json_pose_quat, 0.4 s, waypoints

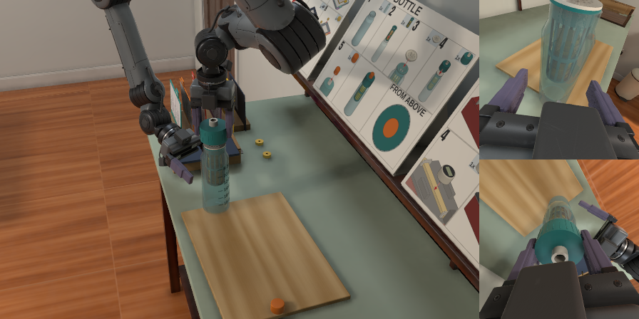R 157 -72 246, 0 0 -100, -91 42 0, 66. L 138 -34 111, 46 -83 -31, -88 -48 0, 94. Base. Camera -95 -1202 920, 22 81 -55, 96 -27 0
{"right": {"position": [0.157, -0.072, 0.246], "rotation": [0.000, 0.539, -0.842, 0.001], "gripper": 0.066}, "left": {"position": [0.138, -0.034, 0.111], "rotation": [0.300, 0.695, -0.412, 0.507], "gripper": 0.094}, "base": [0.000, 0.000, 0.000]}

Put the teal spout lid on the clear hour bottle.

{"right": {"position": [0.157, -0.071, 0.234], "rotation": [0.000, 0.539, -0.842, 0.000], "gripper": 0.056}, "left": {"position": [0.159, -0.074, 0.106], "rotation": [0.299, 0.696, -0.413, 0.505]}}
